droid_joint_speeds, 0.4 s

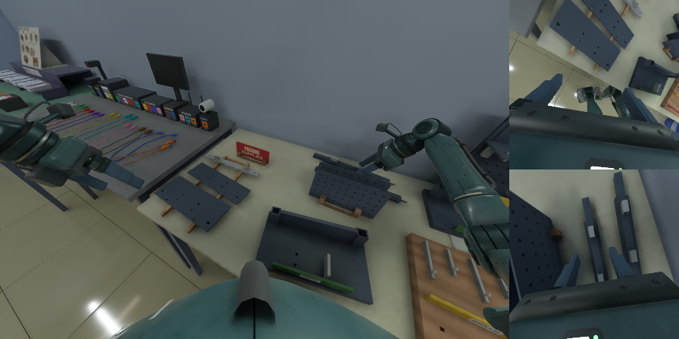R joints 49 43 -20 61 71 -90 -59, 585 -396 59, 27 42 -87, 83 -55 0, 54. L joints 90 88 -72 127 106 -80 31, 365 294 209, 25 -34 -91, -21 -93 29, 110. Torso joints 330. Base. Head 0 42. Camera 113 0 477, 74 0 -67, 0 -100 0

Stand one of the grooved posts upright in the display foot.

[-0.02, -0.02, 0.00, -0.04, -0.01, 0.04, -0.03, 0.51, 0.00, 0.00, 0.00, 0.00, 0.00, 0.00, 0.00, 0.00, 0.000, 0.000, 0.000, 0.000, 0.00, 0.00]
